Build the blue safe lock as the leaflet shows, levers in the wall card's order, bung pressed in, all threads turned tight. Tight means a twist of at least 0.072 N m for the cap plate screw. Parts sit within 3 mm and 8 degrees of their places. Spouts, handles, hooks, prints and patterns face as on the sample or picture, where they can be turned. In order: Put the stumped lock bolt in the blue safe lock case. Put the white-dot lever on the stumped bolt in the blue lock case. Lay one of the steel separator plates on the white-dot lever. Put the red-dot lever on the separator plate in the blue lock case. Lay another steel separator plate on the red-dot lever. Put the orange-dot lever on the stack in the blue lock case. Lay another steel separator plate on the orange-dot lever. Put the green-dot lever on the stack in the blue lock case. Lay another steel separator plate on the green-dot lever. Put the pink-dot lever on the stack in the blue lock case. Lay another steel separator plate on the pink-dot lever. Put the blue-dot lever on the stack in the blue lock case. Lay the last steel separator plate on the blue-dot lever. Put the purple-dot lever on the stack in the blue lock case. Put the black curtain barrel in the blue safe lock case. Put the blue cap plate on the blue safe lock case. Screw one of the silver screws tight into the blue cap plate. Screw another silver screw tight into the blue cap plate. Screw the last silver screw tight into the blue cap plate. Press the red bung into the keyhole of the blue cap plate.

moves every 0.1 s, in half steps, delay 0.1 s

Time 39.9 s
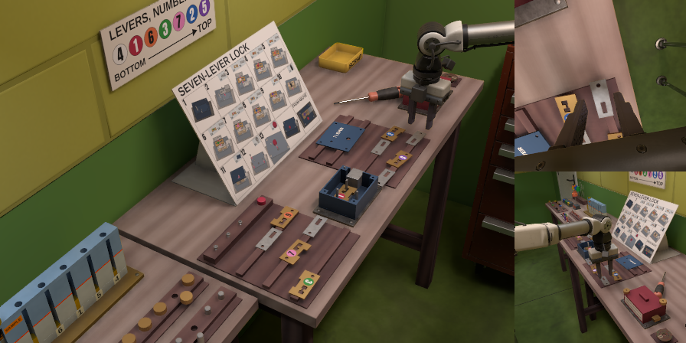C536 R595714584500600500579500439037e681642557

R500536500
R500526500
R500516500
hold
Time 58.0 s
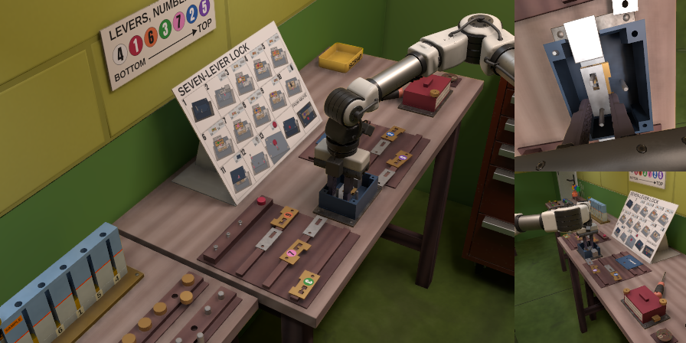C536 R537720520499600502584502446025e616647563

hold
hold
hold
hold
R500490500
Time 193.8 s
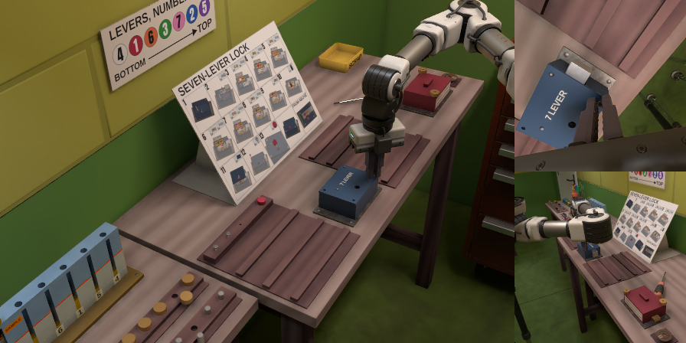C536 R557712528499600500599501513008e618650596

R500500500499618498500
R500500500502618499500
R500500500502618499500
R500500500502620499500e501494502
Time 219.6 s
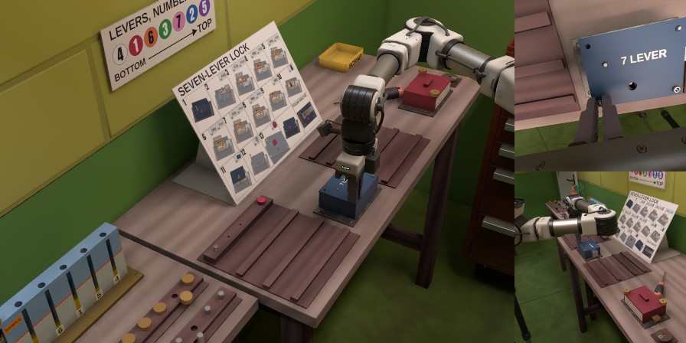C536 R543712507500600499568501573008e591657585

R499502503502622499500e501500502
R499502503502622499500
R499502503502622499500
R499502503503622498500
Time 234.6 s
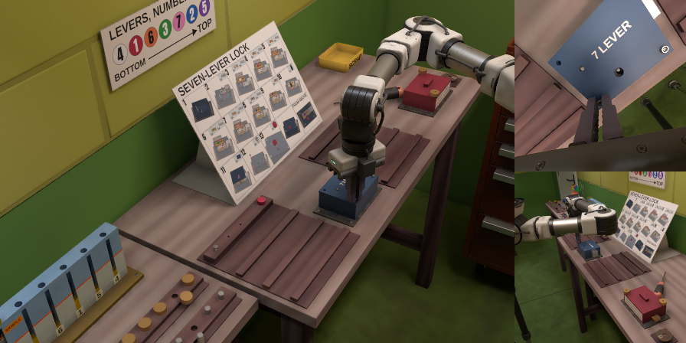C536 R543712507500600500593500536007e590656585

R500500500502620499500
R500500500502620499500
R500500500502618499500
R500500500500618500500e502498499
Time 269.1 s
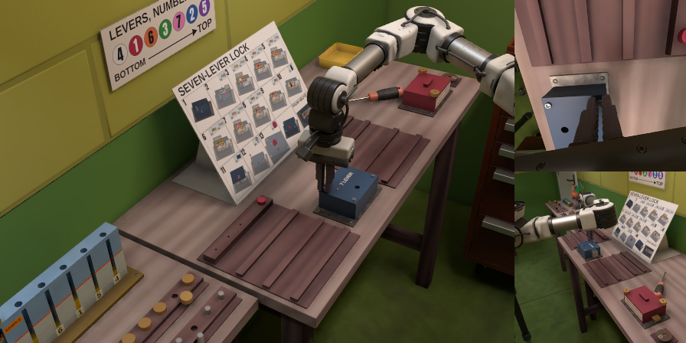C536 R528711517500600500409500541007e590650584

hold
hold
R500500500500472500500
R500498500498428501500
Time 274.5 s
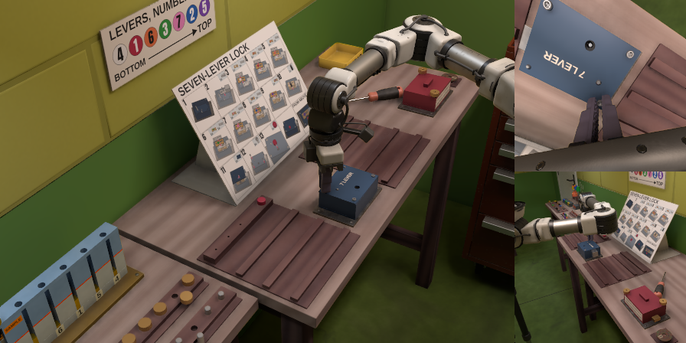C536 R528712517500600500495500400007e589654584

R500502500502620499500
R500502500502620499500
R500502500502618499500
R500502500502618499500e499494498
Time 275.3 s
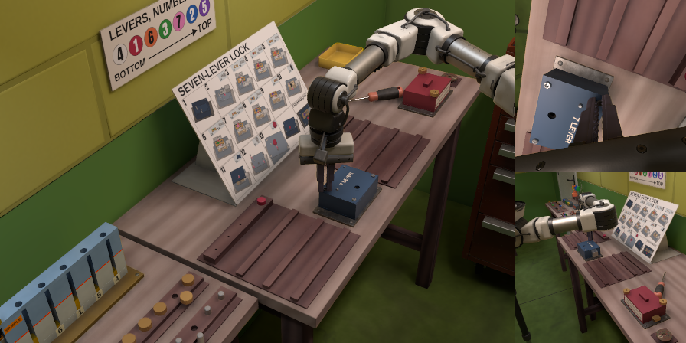C536 R528712517500600500402500520007e590650584

R500502500500548500500
R500502500500514500500
hold
hold
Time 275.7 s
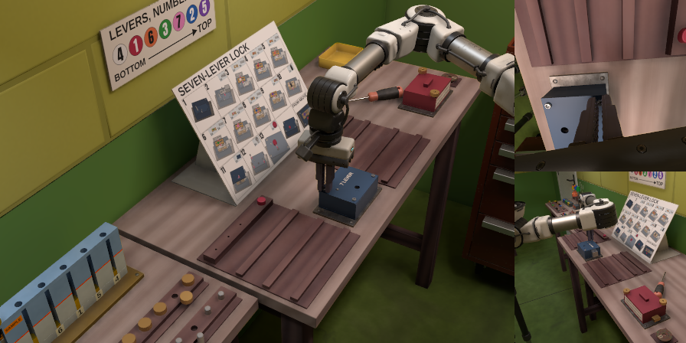C536 R528712517500600500409500541007e590649584

R500502500500498500510
R500502500500498500506
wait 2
R500500500500474500500
R500498500500430500500e498514501
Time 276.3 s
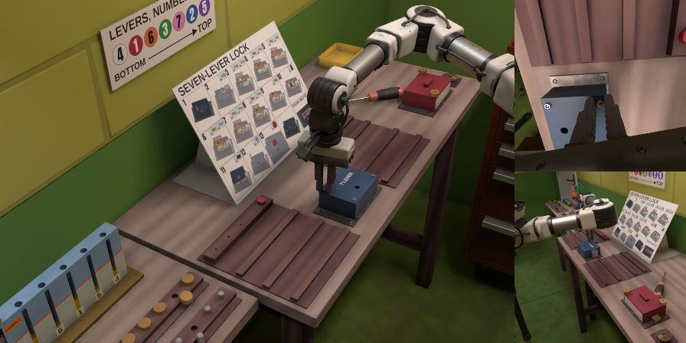C536 R528712517500600500408500540013e590649584

R500498500500396500500
R498500501498382501500
R500500500498380501500
R500500500498382501500
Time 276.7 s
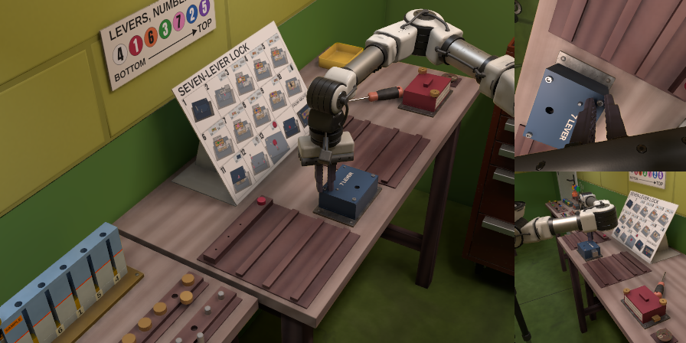C536 R528712517500600500403500477013e590652584

R500500500498382501500
R500500500498382501500
R500500500501380502500
R500500500501380502500e497514499
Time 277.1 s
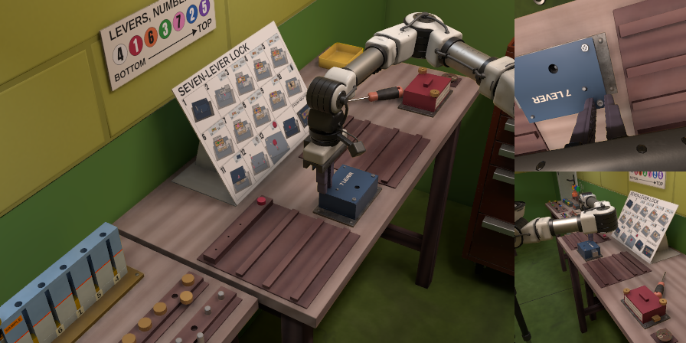C536 R528712517500600500463500407013e589654584

R500500500498382501500
R500500500498382501500
R500500500498382501500
R500500500500382500500
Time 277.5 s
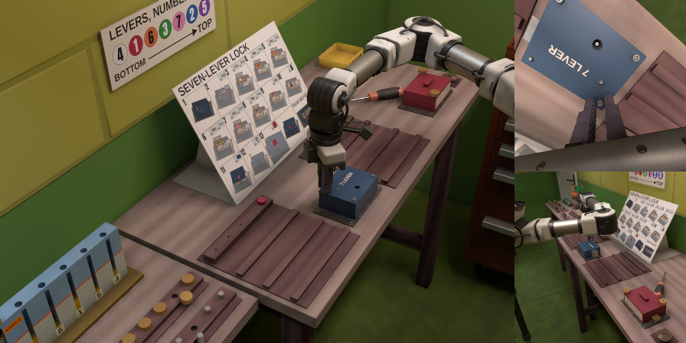C536 R528712517500600500537500407013e589656584

R500500500500382500500
R500500500498380501500
R500500500498380501500
R500500500498382501500e500510500
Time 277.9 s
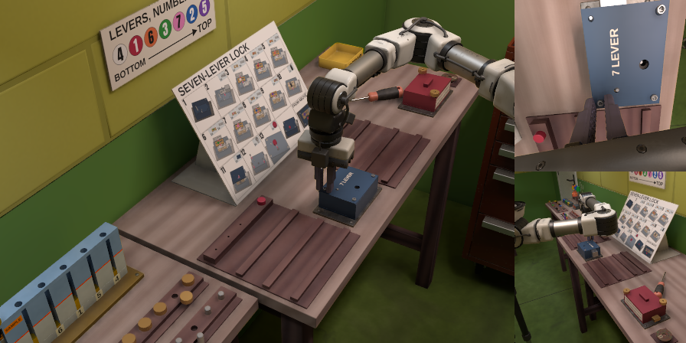C536 R528712517500600500597500478013e589657585

R500500500498382501500
R500502500498382501500
R500500500500382500500
R500500500500382500500
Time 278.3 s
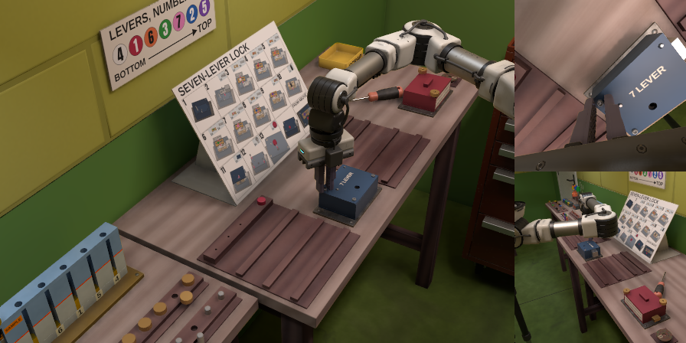C536 R528712517500600499587501550013e590658585

R500500500498380501500
R500500500498380501500e501512502
R500500500499408503500
R500500500500454500500
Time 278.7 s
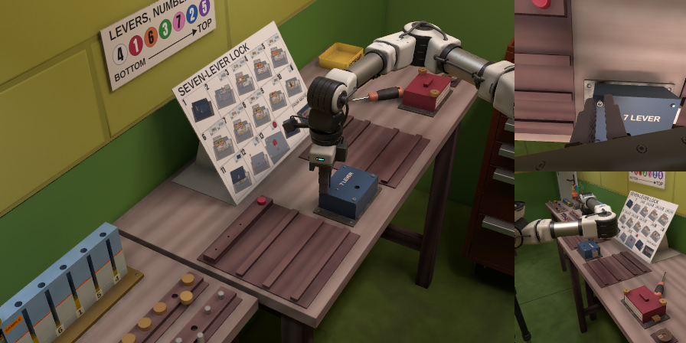C536 R528712517500600499510501600013e589660585

R500500500500486500500
hold
hold
R500500500500502500487
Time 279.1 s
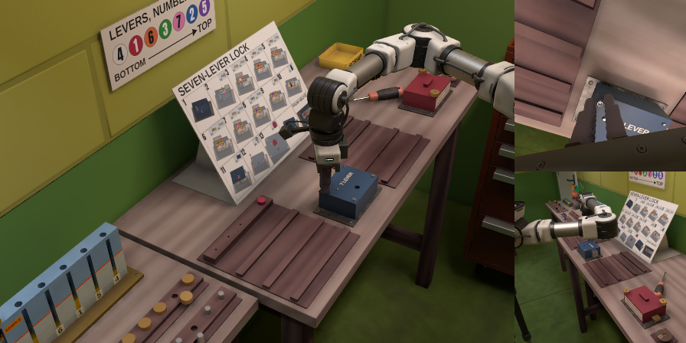C536 R528712517500600499498501600013e589660585

hold
hold
hold
hold
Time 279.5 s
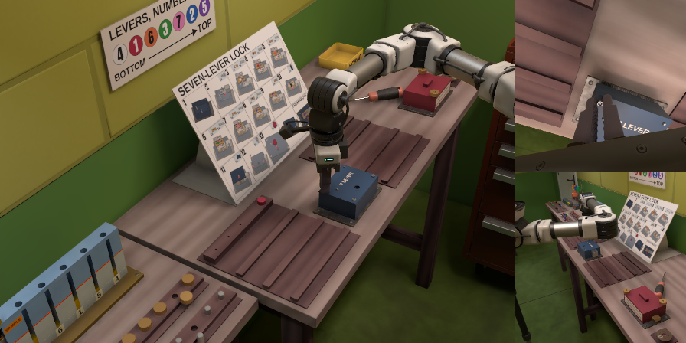C536 R528712517500600499499501600008e589660585

hold
R500500500502524499500
R500500500502570499500
R500500500502606499500
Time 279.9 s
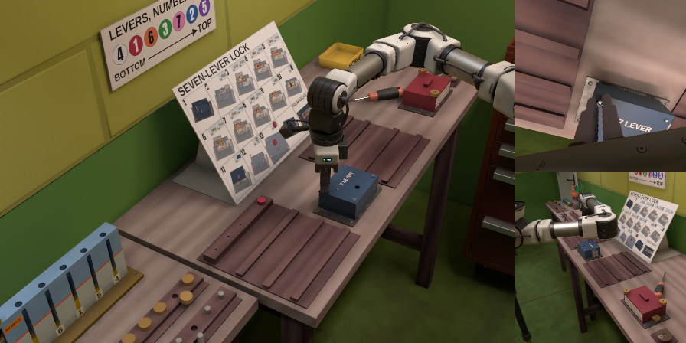C536 R528712517500600500511500599008e589660584

R500500500500618500500e500502500
R500500500500618500500
R500500500500618500500
R500500500502618499500
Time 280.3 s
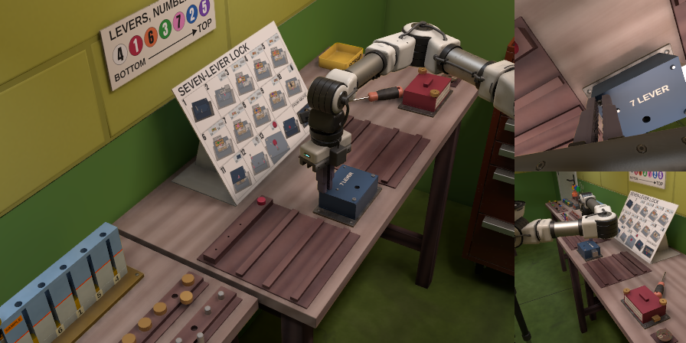C536 R528712517500600500587500549008e589659585

R500500500502618499500
R500500500502618499500
R500500500500620500500
R500500500500620500500e499502498
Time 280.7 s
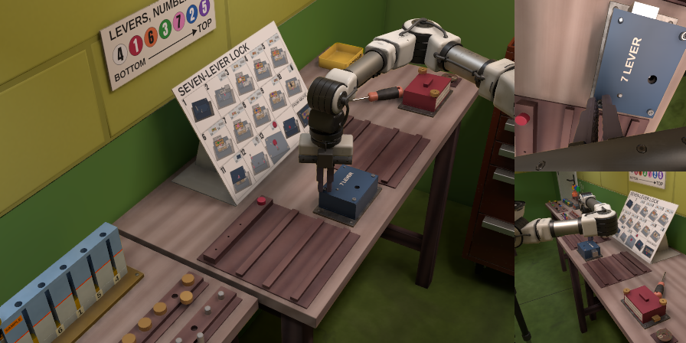C536 R528712517500600500597500477008e589657584

R500500500502618499500
R500500500501618497500
R500500500502618499500
R500500500500618500500
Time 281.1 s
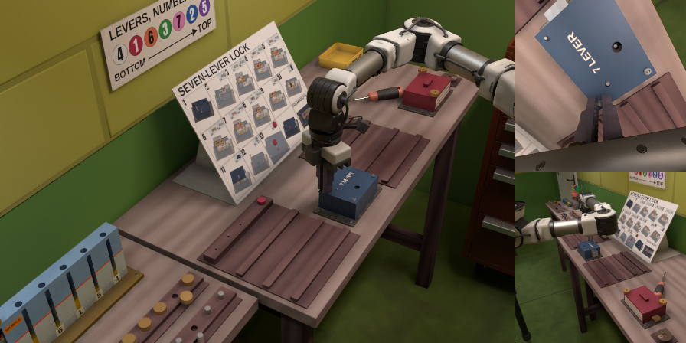C536 R528712517500600500546500411008e589656584

R500500500502618499500
R500500500502620499500e500496500
R500502500502620499500
R500502500502618499500
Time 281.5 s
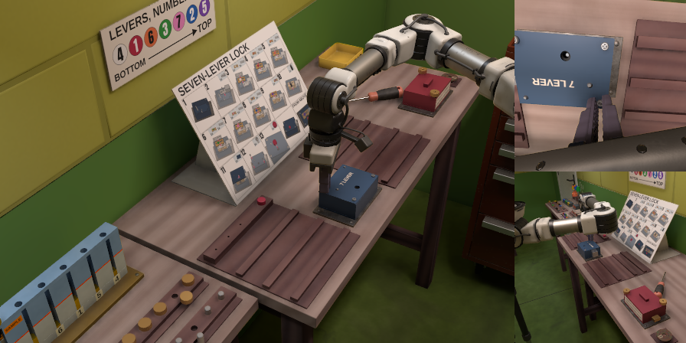C536 R528712517500600500453500412007e589654584

R500502500502618499500
R500502500502618499500
R500502500502618499500e500494500
R500502500501620497500
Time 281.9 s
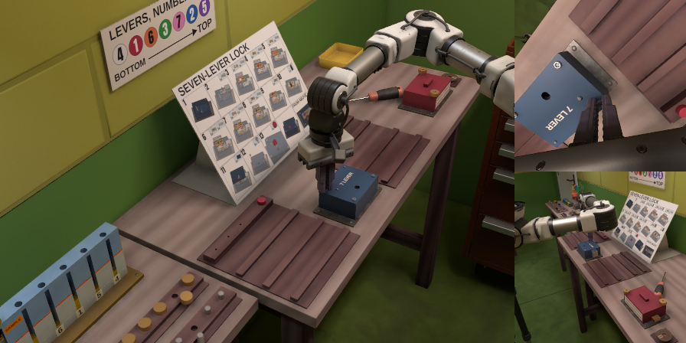C536 R528712517500600500403500477007e590652584

R500502500501620497500
R500502500502594499500
R500502500500546500500
R500502500500512500500
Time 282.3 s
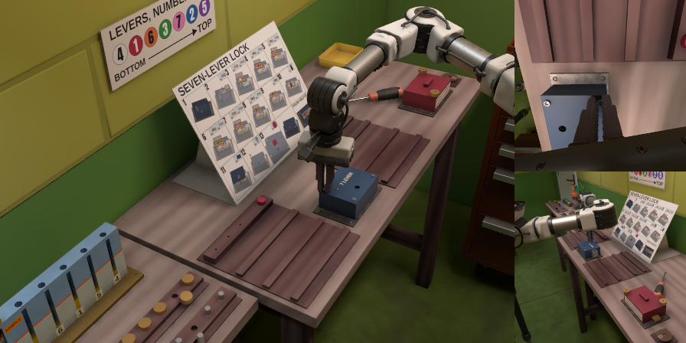C536 R528712517500600500408500540007e590650584

hold
hold
R500502500500500500510
R500502500500500500505
hold
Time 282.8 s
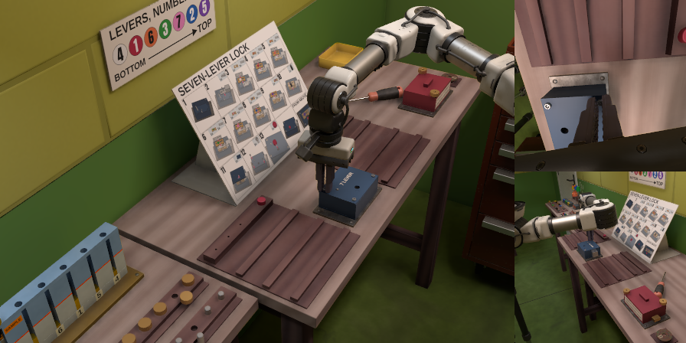C536 R528712517500600500409500541009e590650584

hold
hold
hold
R500498500500474500500
R500500500500428500500
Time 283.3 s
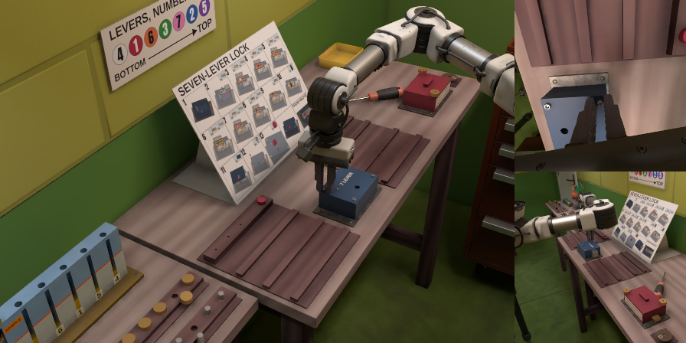C536 R528712517500600500408500539012e590650584

R500500500498394501500
R500500500498384501500e502518503
R500500500498382501500
R500500500500382500500
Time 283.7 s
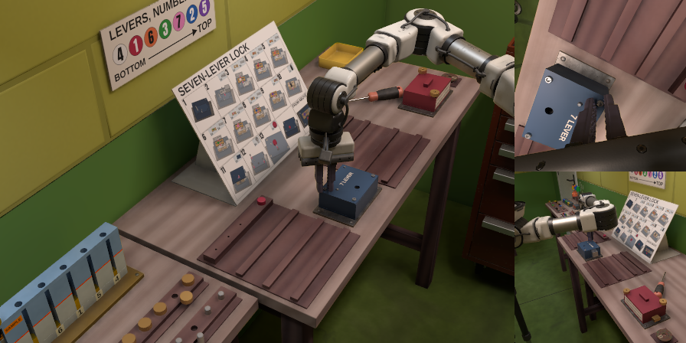C536 R528712517500600500403500477012e590652584

R500500500500382500500
R500500500498382501500
R500500500498382501500
R500500500499382503500
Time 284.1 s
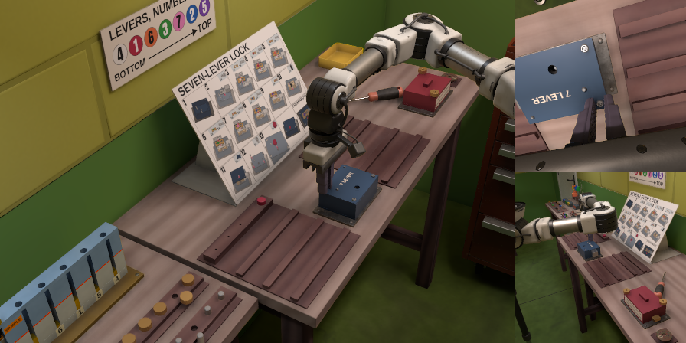C536 R528712517500600500463500407012e589654584

R500500500498382501500
R500500500498382501500
R500500500498382501500e500514500
R500500500498382501500
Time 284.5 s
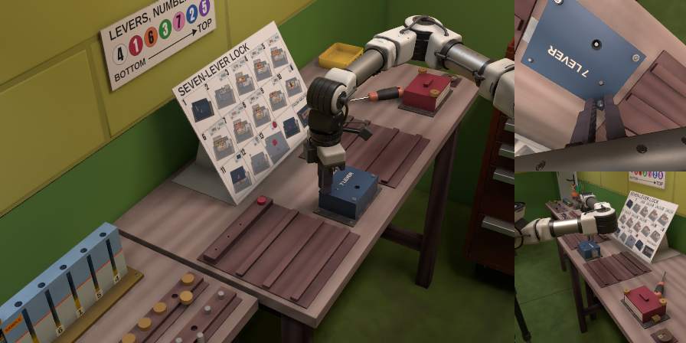C536 R528712517500600500546500411012e589656584

R500500500498382501500
R500500500499382503500
R500500500499382503500
R498500501500382500500
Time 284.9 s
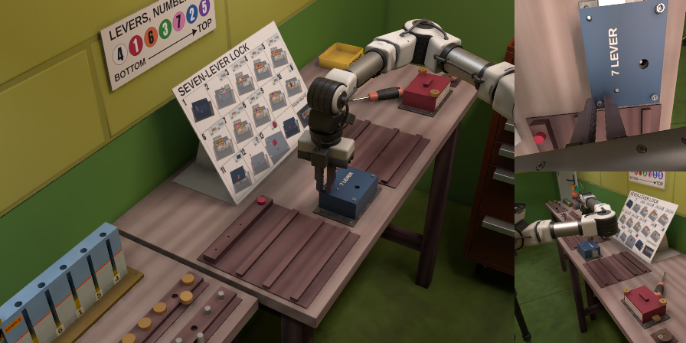C536 R529712517499600500597500476012e590658585

R498500501500382500500
R500500500498382501500
R502500499498382501500
R500500500498382501500
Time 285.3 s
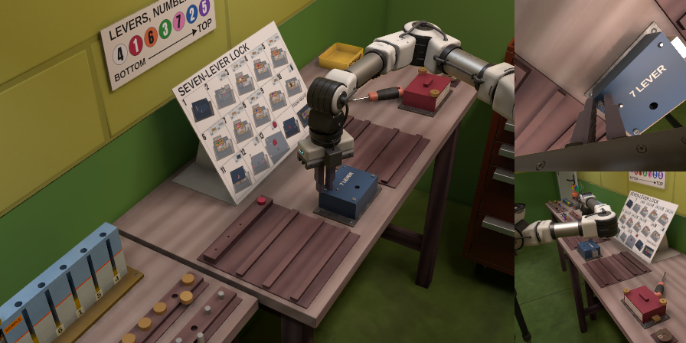C536 R528712517500600500582500557012e590659585

R500500500500382500500
R500500500500382500500
R500500500500406500500
R500500500498452501500
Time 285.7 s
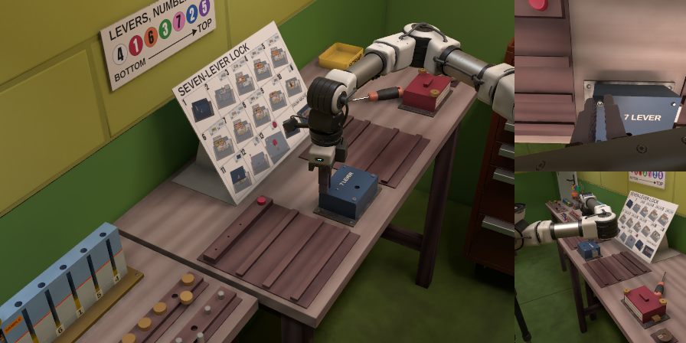C536 R528712517500600500522500598012e589660584

hold
hold
R500500500500500500488
hold
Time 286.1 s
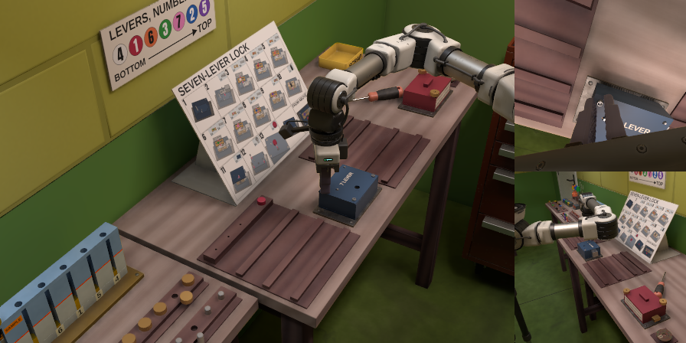C536 R528712517500600499500501600012e589660585

hold
hold
R500500500502508499500
R500500500502546499500
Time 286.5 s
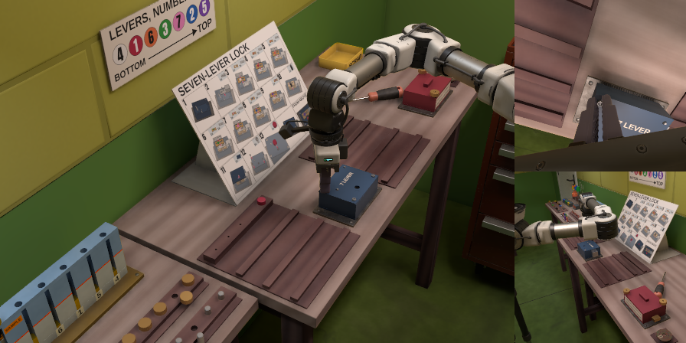C536 R528712517500600499501501600007e589660585

R500500500502588499500
R500502500500610500500
R500502500500614500500
R500502500502614499500e500496500
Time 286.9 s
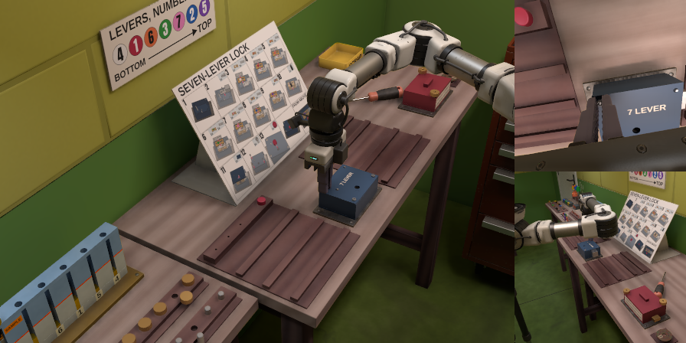C536 R528712517500600500559500581007e589658584

R500502500502614499500
R500502500502616499500
R500502500502616499500
R500502500502614499500e500494500
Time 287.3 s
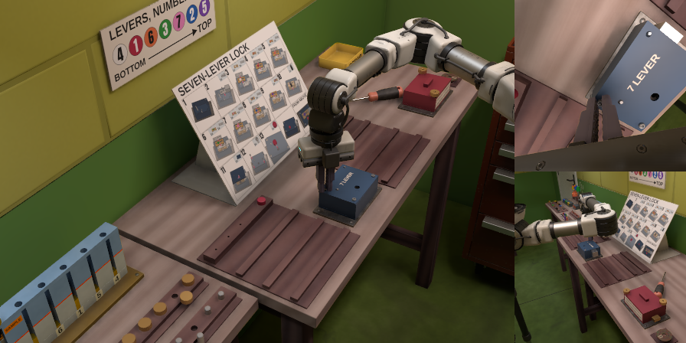C536 R528712517500600500600500501007e590656584

R500502500501614497500
R500502500499614498500
R500502500500616500500
R500502500502616499500
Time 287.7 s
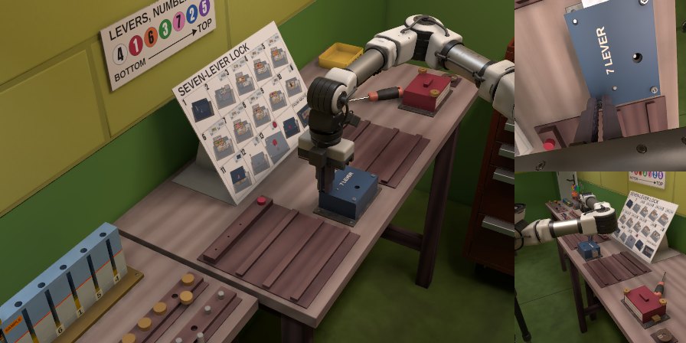C536 R528712517500600499568500427007e590654584

R500502500502614499500e499492498
R500502500502614499500
R500502500502614499500
R500502500501616497500
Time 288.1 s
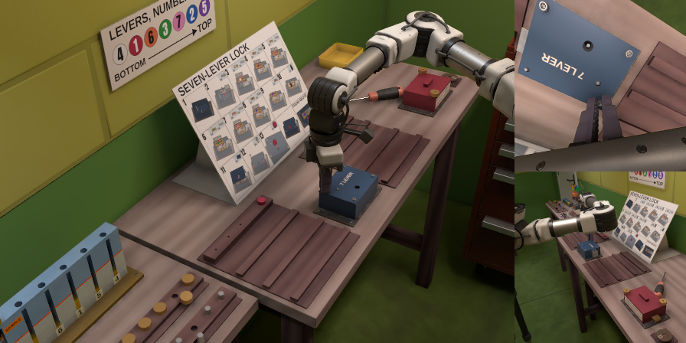C536 R528712517500600500492500400007e590652584

R500502500501616497500
R500502500502614499500e499490498
R500502500502612499500
R500502500502598499500
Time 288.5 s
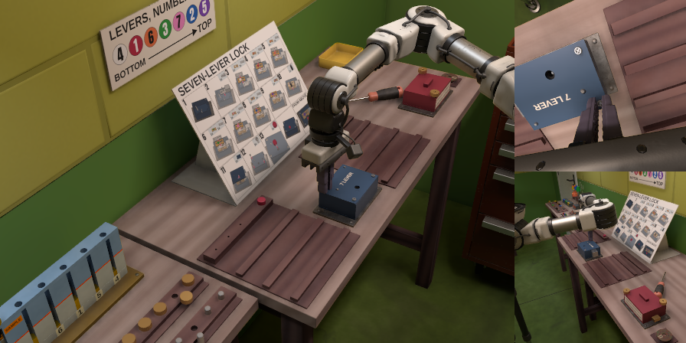C536 R528712517500600500422499438007e590649584

R500502500501582497500
R500502500501574497500
R500502500500568500500
R500502500500544500500
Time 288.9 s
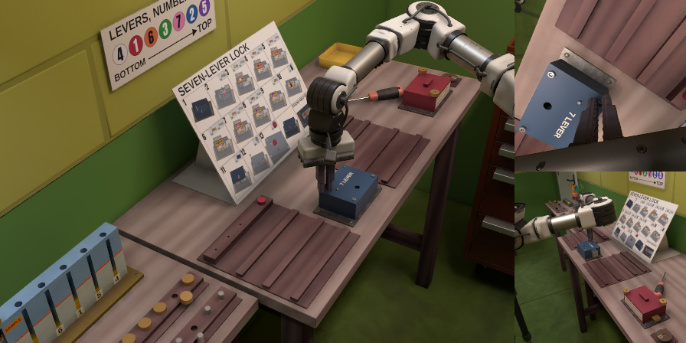C536 R528712517500600500402500483007e590647584

R500502500500518500500
hold
hold
R500502500500500500512
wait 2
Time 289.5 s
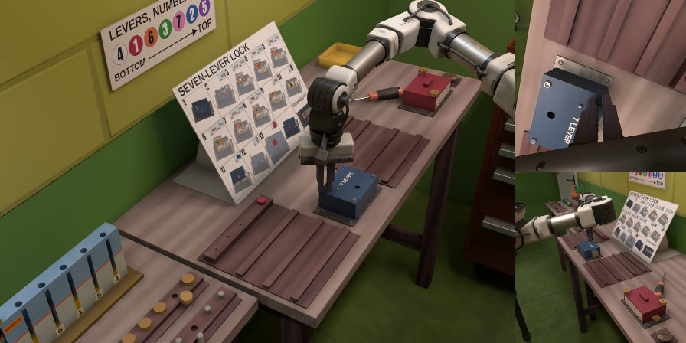C536 R528712517500600500400500497008e590645583

hold
hold
hold
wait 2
R500496500500500500514
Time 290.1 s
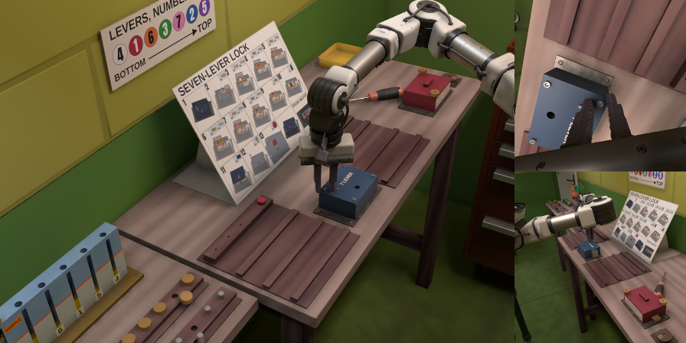C536 R528712517500600500400500496020e590646583

R496488501
R481476501
R462470502
R437476500
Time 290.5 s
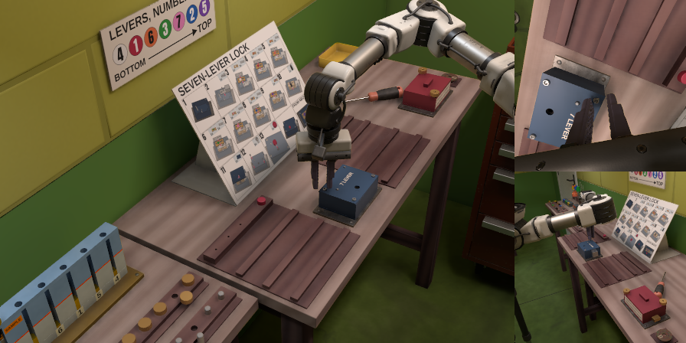C536 R526709517500600499400500496022e590644583

R415488500
R406498501
R406508501
R411518500
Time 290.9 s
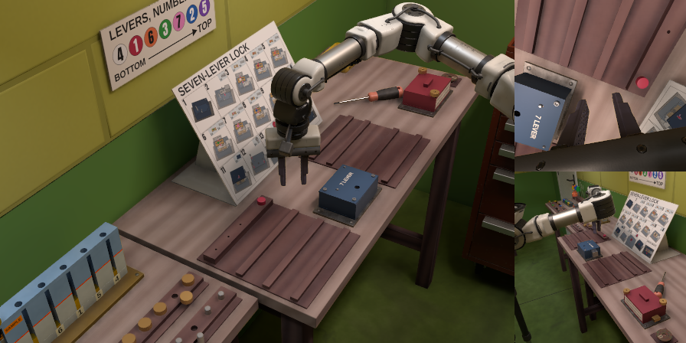C536 R509706517500600499400500496034e580644576

R421526501
R442528501
R464522500
R484512501
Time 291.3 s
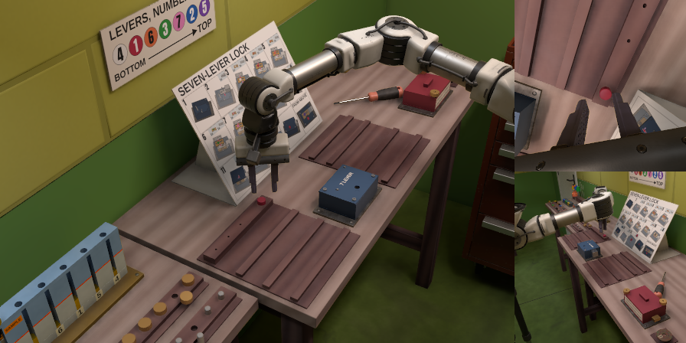C536 R494711516500600499400500496034e570648568

R494504502
hold
hold
R501512502
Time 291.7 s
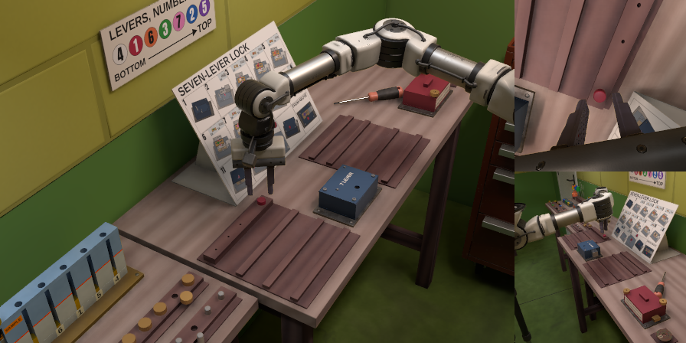C536 R493712517500600500400500496034e569649566

R501524504502500499500
R501530504e498522501
R500528500
R500522500
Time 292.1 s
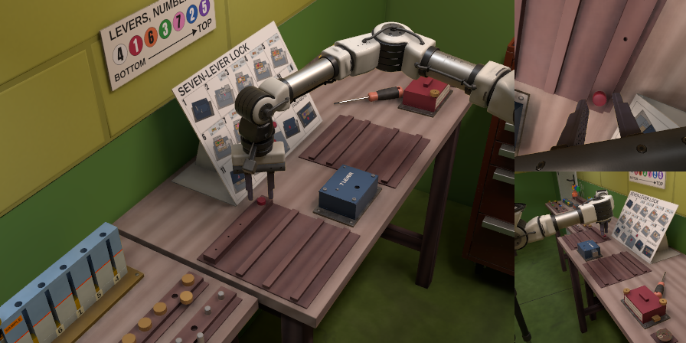C536 R493717517500600500400500496034e569651566

R500512500
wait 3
R500500500500500500466
hold
hold
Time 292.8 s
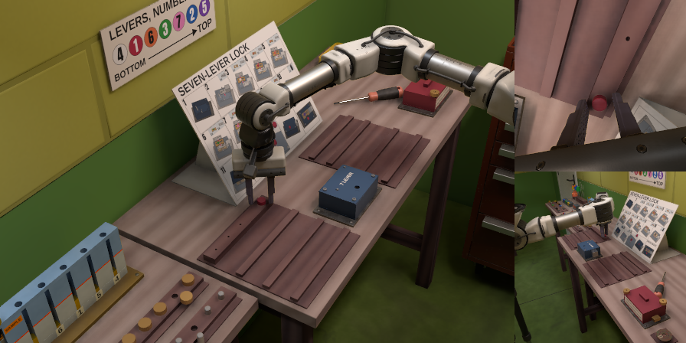C536 R493719517500600500400500496034e569653567

hold
hold
hold
hold
hold
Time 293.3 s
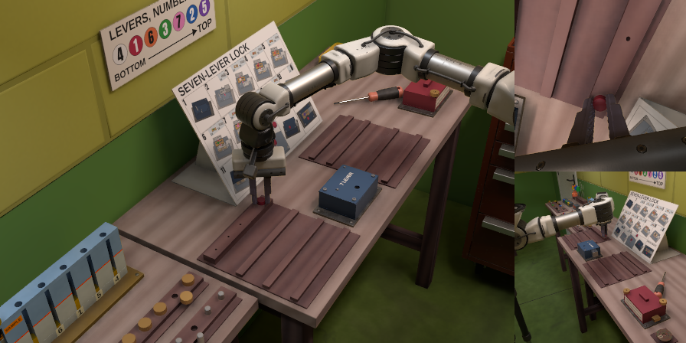C536 R493719517500600500400500496017e569653567

R500486500
R503468501
R517442500
R537428501
R569440501
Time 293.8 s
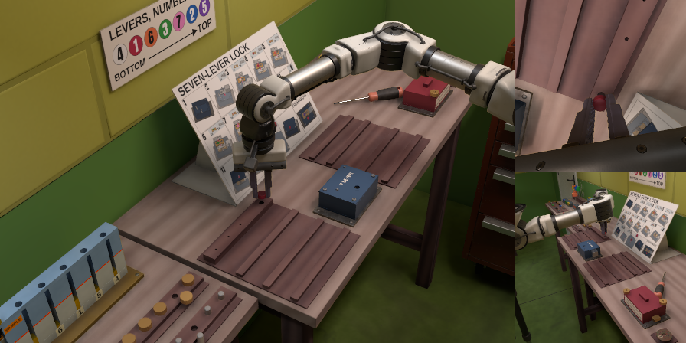C536 R494713517500600500400500496017e570650567

R595466501
R608486502
R612496501
R612502501
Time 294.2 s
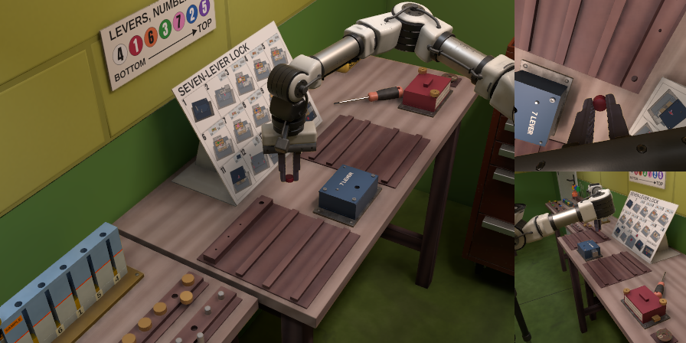C536 R515704518499600501400499496017e585642579

R611504499
R608510502e568502539
R600516502e564508534
R578518500
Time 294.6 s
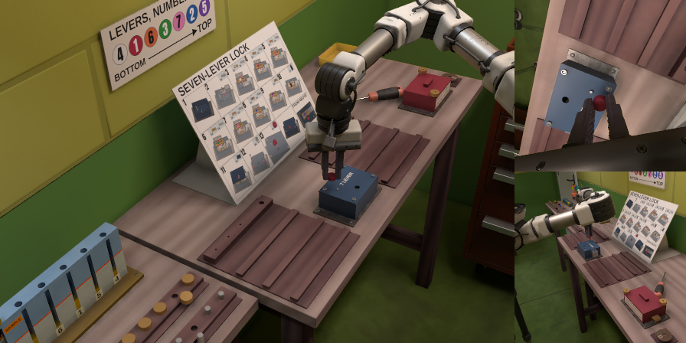C536 R535705518500600501400500496017e596641585

R552518498
R526510499
hold
R500502500
